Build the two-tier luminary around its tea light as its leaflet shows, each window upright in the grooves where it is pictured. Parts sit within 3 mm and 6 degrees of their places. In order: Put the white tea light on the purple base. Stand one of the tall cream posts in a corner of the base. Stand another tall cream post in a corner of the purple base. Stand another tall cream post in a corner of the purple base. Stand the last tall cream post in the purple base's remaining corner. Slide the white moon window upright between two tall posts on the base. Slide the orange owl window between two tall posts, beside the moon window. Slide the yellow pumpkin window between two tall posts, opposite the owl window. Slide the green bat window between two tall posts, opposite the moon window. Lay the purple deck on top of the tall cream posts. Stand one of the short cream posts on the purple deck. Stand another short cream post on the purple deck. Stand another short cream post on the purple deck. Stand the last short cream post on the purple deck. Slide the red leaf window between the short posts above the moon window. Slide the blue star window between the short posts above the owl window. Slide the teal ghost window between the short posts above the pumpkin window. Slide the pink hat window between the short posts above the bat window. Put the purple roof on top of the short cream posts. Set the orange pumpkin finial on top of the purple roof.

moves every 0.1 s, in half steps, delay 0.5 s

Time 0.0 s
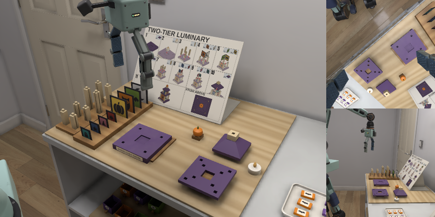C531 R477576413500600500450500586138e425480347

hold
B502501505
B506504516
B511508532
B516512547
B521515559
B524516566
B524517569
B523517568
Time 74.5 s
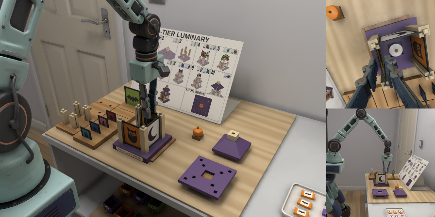C531 R484629461500600500442501418017e442498413

R459510605e483546563
R458512604
R457512602
R460514600
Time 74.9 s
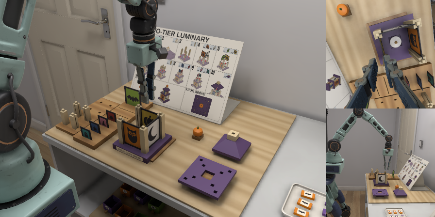C531 R481617469501600501442501418017e438497412

R464516590
R476528559
R491534525
R500524506
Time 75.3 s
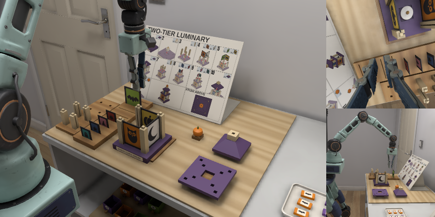C531 R473618489501600499443500418017e435505423

hold
hold
hold
R500518500
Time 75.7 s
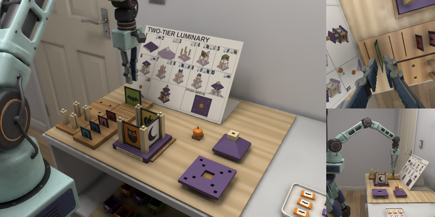C531 R465622507501600499443499418017e434517434

R500534500
R500544500
R500538500
R500524500
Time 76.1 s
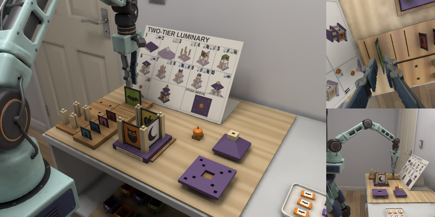C531 R465625508501600500443500418017e434519435

hold
hold
R500498500501500501483
hold
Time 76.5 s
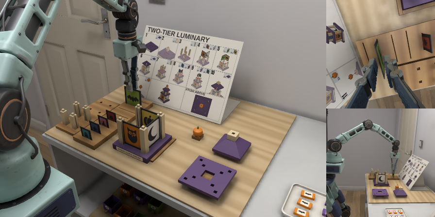C531 R465633508501600500443500418017e435522437

R501500499500500500500
hold
R500496500
R500480500
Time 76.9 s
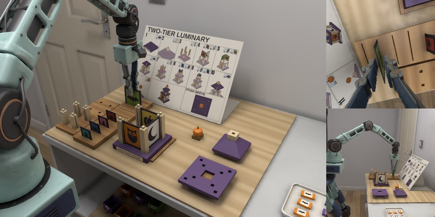C531 R465634508501600500443500418017e435522437

R500464500500502500500
R500456497500512500500e488482490
R500454494500524500500
R500458486500532500500
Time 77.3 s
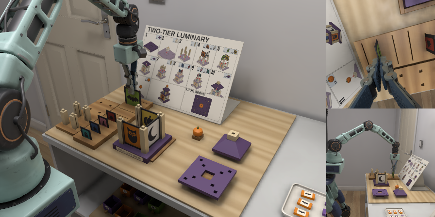C531 R465634508500600500443500418001e435522437

R502460476499536501500
R504464466497538500500
R502468459499538499500
R501470455500538500500
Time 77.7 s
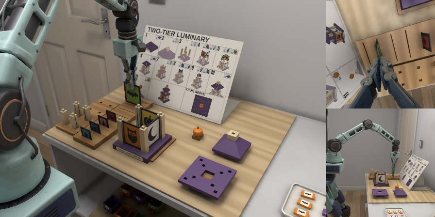C531 R465628508500600500440500420001e434519435

R503472451499538501500
R503474451499538501500
R503474451497538500500
R503472451499538499500
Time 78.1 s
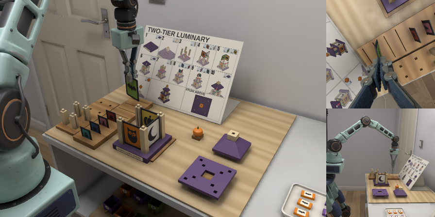C531 R466619503500600500421500438001e431513431

R504472452500538500500
R503472451499538501500
R503472451499538501500e482474470
R503474451497538500500
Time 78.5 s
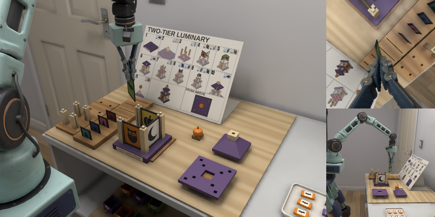C531 R466612491500600501406500467001e427502421

R503474451497536500500
R504474452497536500500
R504472452500538500500
R503474451500538500500
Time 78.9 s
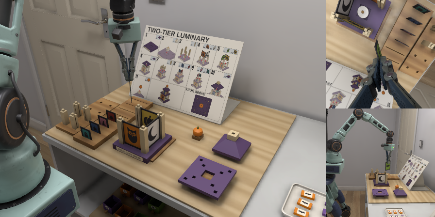C531 R467607482500600501400500492001e425497415

R503474451499538501500
R502482456497538500500
R504494466497534500500
R502510482500522500500
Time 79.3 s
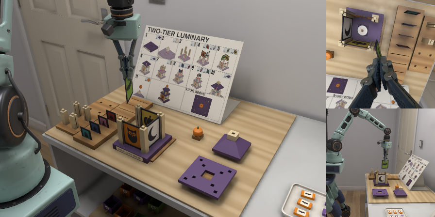C531 R467600470500600500403500523001e421490405

R499522493500512500500
R500518500
hold
R500500500500500500500
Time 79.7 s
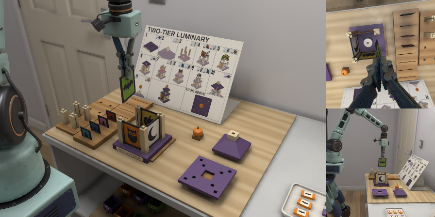C531 R468596461500600500412500547001e421486398

hold
R500502500
R499516501
R496528501
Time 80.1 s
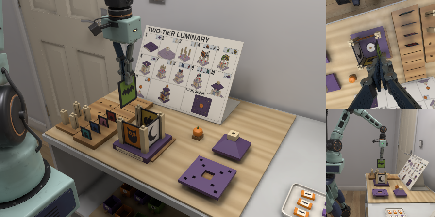C531 R468599459500600500418500557001e420486398

R497532503
R499528501
R500524500
R500518500
R500516500
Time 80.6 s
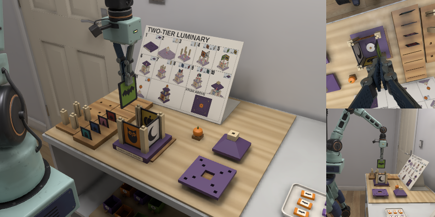C531 R468601459500600500418500557001e420487399

R500516500
hold
R500502500
hold
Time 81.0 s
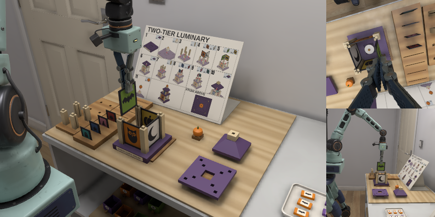C531 R467607459500600500418500557001e421489402

hold
R500520500
R500540500
R500556500
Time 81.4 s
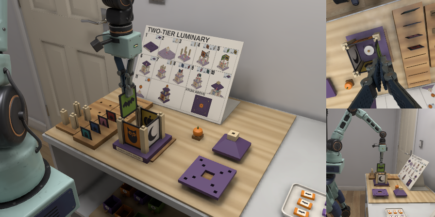C531 R467610459500600500418500557001e421489404

R500562500e502524537
R500562497
R500556500
R500542500
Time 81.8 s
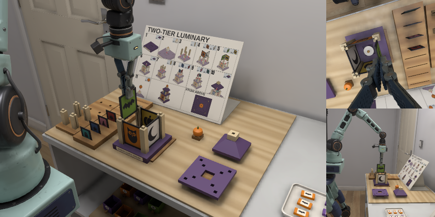C531 R467614459500600500418500557001e421491406

R500528500
R499512499
hold
hold
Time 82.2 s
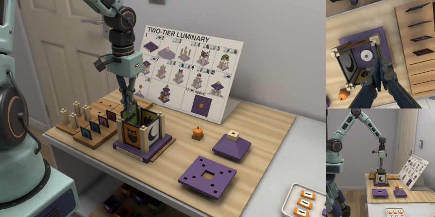C531 R468627459500600500418501557001e423496414

R500502500499500501511
hold
R500502500500500500500
hold
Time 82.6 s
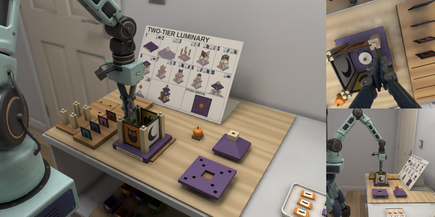C531 R468630459501600500418500557001e424497416

R500496500
R500482500
R500464500
R503448497
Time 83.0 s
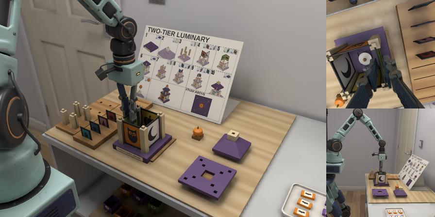C531 R468631459500600500418500557017e424498416

R512440492500500500518
R535452470
R558472448500500500536
R574492435
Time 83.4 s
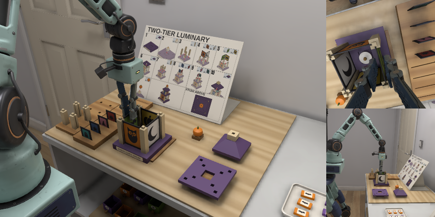C531 R467628459500600500418500557017e423497415

R577504432499500501536e533500494
R579508430
R579508430499500499526
R579508430
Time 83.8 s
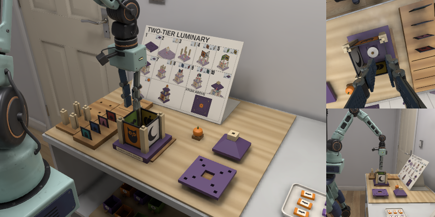C531 R474617452501600501418500557035e425491406

R577508432500500500530
R578508434
R578510431499500499531
R577516432
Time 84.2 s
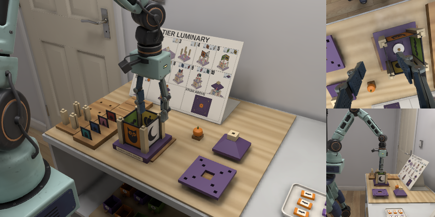C531 R491618437500600500418500557076e433491404

R572528437499500499526e555524508
R563550445e562534513
R552572453e566542514
R535584470501502499500e563544514
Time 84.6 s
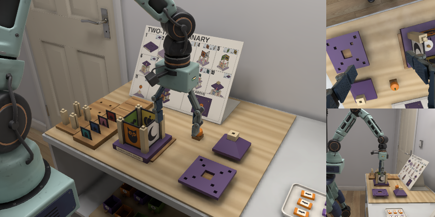C531 R508620422500600500418500557112e444493402

R520586483
R509570495
R501546499500500497500
R499522501
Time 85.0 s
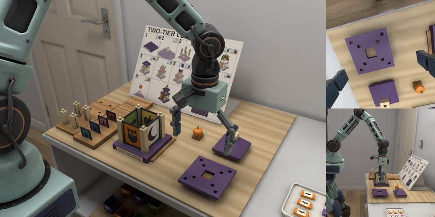C531 R521628411499600500418500557138e455498404

hold
R500500500
hold
R500500500
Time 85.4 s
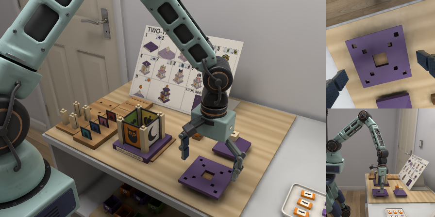C531 R525644407499600500418499557138e467507407

R500508500
R499518499
R499522499
R499522499
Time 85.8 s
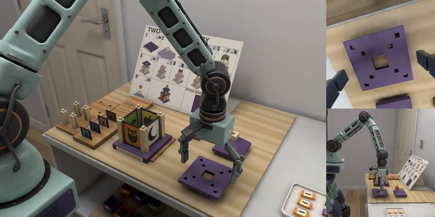C531 R525646407500600500418500557138e468509407

hold
R501504501
hold
R500500500500500500470
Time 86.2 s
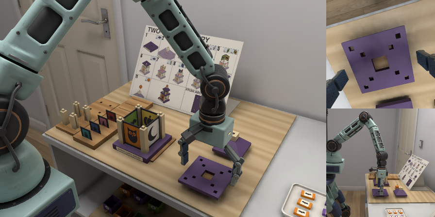C531 R525649407500600500418500557138e470510407

hold
hold
hold
hold
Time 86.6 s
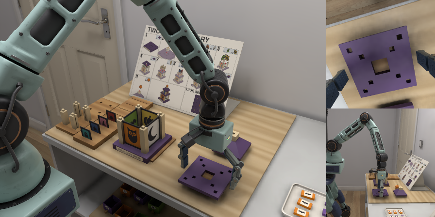C531 R525651407500600500418500557138e471511408

hold
R500490500
R499472501
R496446504
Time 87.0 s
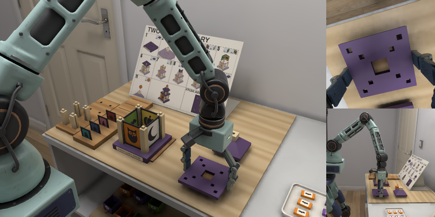C531 R525651407500600500418500557119e471511408

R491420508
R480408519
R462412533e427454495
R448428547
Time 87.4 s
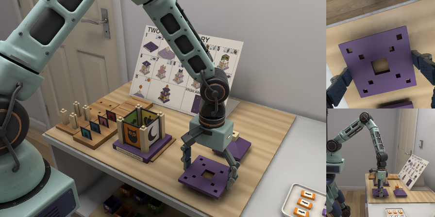C531 R525648407500600500418500557119e469509407

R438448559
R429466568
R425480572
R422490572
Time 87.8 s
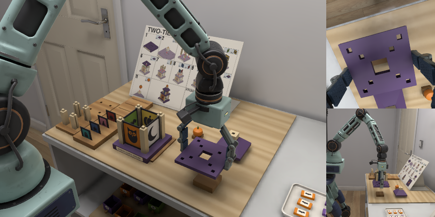C531 R521632410501600501418500557119e461502405

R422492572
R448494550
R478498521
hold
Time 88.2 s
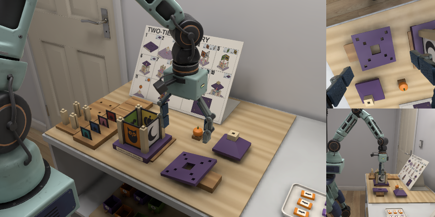C531 R505622426501600500418501557112e442493404

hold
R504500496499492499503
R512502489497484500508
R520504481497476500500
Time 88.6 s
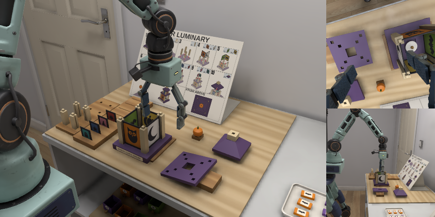C531 R494620436501600500418501557108e435492405

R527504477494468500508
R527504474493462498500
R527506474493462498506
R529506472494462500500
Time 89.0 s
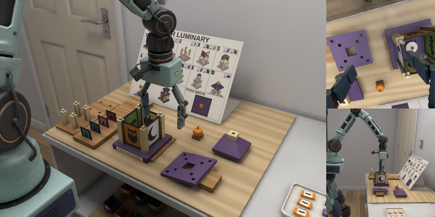C531 R495620436501600499416501554109e436492405

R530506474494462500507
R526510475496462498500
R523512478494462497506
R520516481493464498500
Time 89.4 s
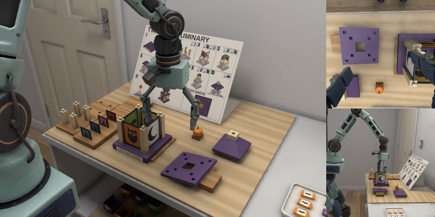C531 R501622430502600495404504528126e441493405

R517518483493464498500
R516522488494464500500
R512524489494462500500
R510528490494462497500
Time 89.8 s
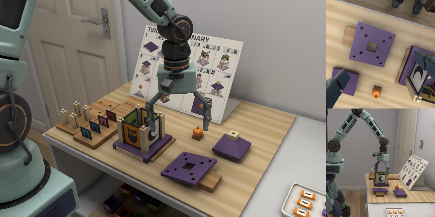C531 R507624424505600492400505499137e445494404

R507532493496462498500
R504534496494464500500
R503536497493464498500e509516519
R500538500494462497500e508518520
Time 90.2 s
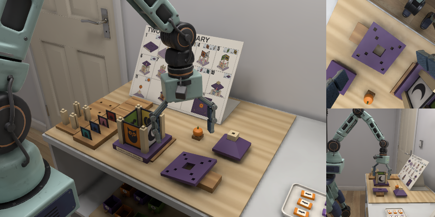C531 R510628421507599488404504471138e449496405

R500540500496462498500
R500538500494464500500
R500538500494466500500
R500534500497476500500
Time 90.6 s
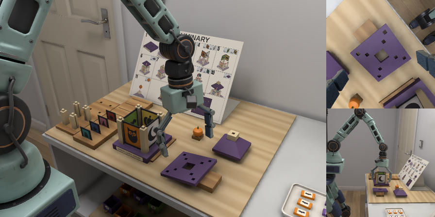C531 R511636420512598487417502445138e452499407

R500530500499488499500
R500516500
hold
hold
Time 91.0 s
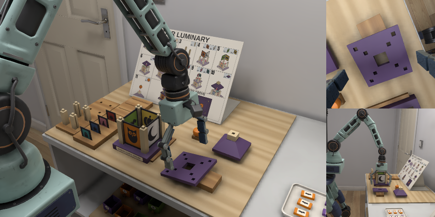C531 R511644420516598486435500424138e455503411

R500500500
hold
R501504499
R504512493
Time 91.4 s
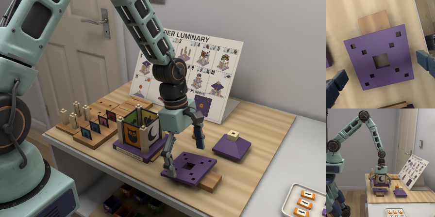C531 R511648420517598486439499420138e457505413

R507518490501500499500
R507520493
R503516497
hold
hold
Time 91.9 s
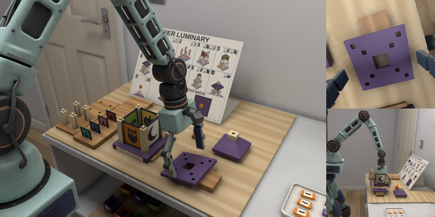C531 R512649420517598486439500421138e458506413

R500498500500500500468
R500500500
hold
hold
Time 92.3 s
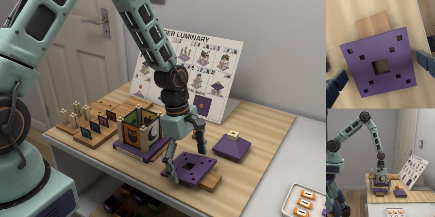C531 R513653418518598487439500421138e460508414

hold
hold
R500498500
R500482500
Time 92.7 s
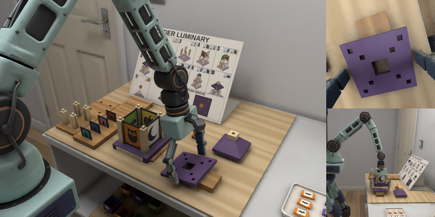C531 R513653418518598487439500421123e460508414

R500460500
R496434504503498503500
R490416510504498507500
R478406521505498509500e460448450
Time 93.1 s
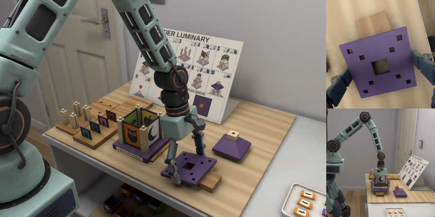C531 R513653418518598487439500421119e460508414

R465410533505498509500e453454456
R449426548504498510500
R439442558504498510500
R431460566505498509500
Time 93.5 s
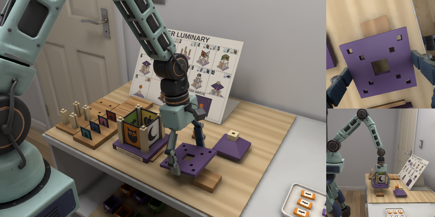C531 R512640419516598489440501420119e455499406

R428472572505498509500
R425478575504498507500
R423484573504498507500
R428498566505498509500
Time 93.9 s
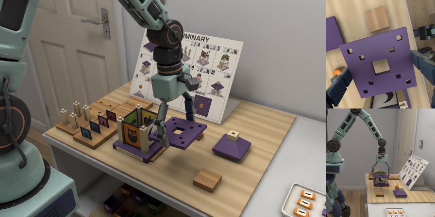C531 R502623429510599493441500419119e445491398

R438510559505498509500
R465526536506500506500
R486532514
R500522500
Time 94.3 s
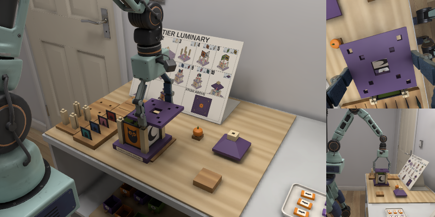C531 R488618443505600496442500418119e440489398

R501508499
hold
hold
R503506497
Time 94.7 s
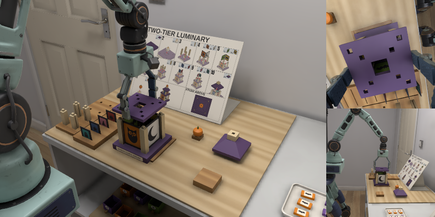C531 R477623453501600499443500418119e439491403

R503512494
R502516496
R501516499
R501516499
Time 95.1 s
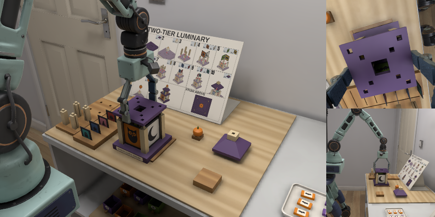C531 R477624453501600500443500418119e440491403

R500514500
hold
hold
R503502500
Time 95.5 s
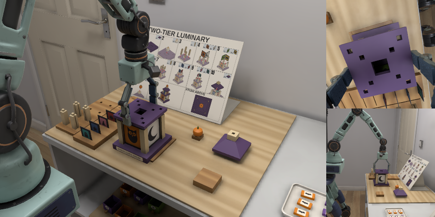C531 R477627452501600500443500418119e441493404

hold
R500502500500498500519
R500502500
hold
